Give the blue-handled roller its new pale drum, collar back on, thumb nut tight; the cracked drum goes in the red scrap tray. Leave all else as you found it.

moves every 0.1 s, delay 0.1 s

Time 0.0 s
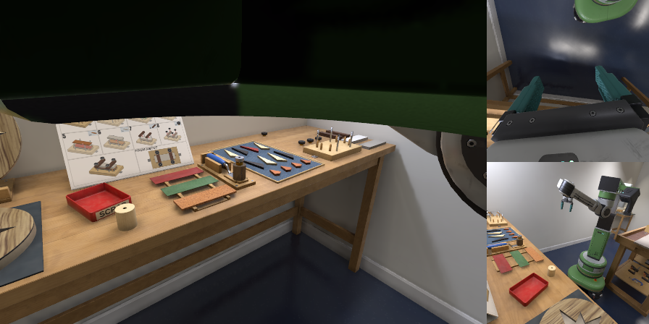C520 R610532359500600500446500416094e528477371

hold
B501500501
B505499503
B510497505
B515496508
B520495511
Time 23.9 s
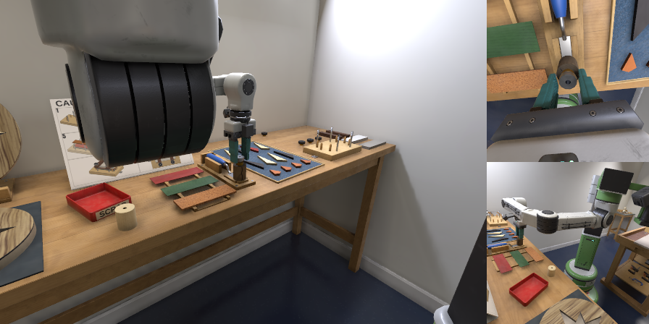C520 R498571444500600500581500558038e432514394

R500499500500555500500
R501499500500553500500
R501500500500546500500e500497500
R500500500500536500500
R500499500500520500500
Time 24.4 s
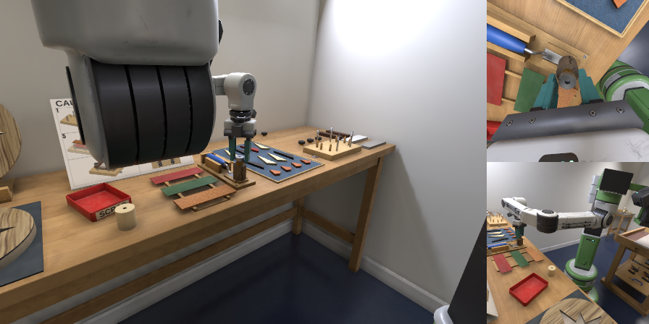C520 R498571444500600500594500467038e432513394

R500500500500507500500
hold
R500500499500500500462
hold
hold
hold
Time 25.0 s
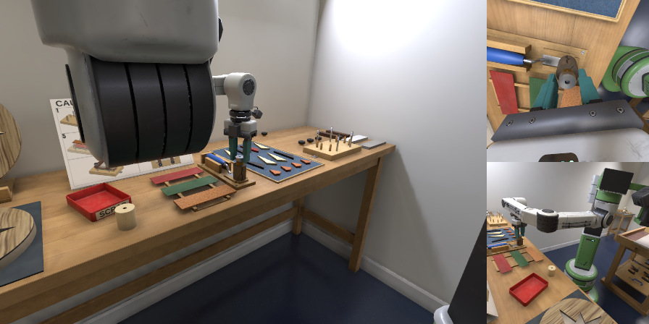C520 R498571444500600500587500450038e432513394

hold
hold
R500500500500498500500
R500500500500486500500
R500500500500473500500
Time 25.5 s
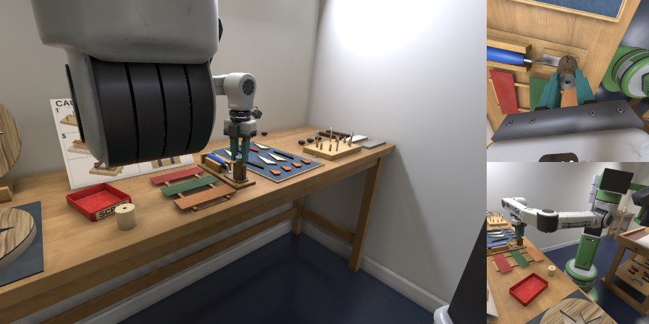C520 R498571444500600500587500451028e432513394

R500500500500459500500e500501500
R500500500500450500500
R500500500500446500500e500500500
R500500500500445500500
R500500500500445500500
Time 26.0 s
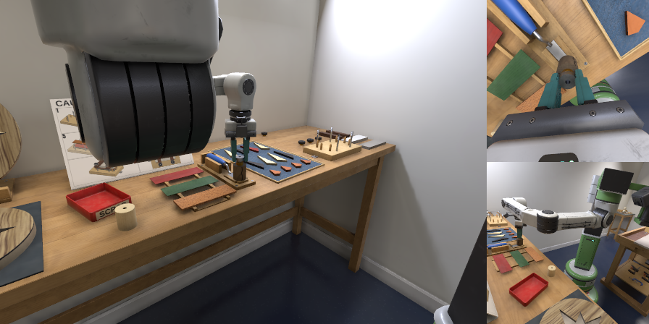C520 R498571444500600500597500524028e432513394

R500500500500445500500e500501500
R500500500500445500500
R500500500500445500500
R500500500500445500500e500501500
R500500500500445500500
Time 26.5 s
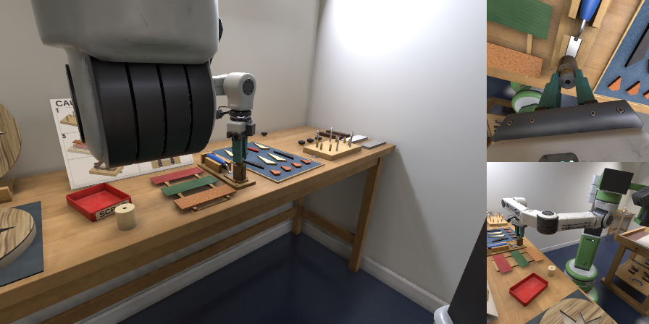C520 R498571444500600500531500595028e432515394

R500500500500445500500
R500500500500445500500e502503501
R500500499500445500500
R500500499500444500500
R500500500500444500500e501504500
